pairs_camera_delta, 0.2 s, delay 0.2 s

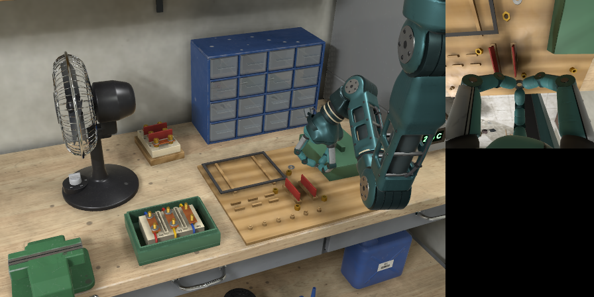R 255 50 1318, -2 84 54, 98 12 -15, 14, tips 0 -16 136, 13 8 136, -13 7 136. Base. Camera 833, 2 -85 -53

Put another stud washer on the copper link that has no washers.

position x=-109 y=+16 z=-39 rotation rx=+0.0 ry=-15.9 rz=-9.9 grip=-14 thumb thumb_x=+0 thumb_y=+4 thumb_z=-3 index index_x=-5 index_y=-3 index_z=-4 middle middle_x=+5 middle_y=-3 middle_z=-4 | base forward=+0 left=+0 turn_left=+0.0
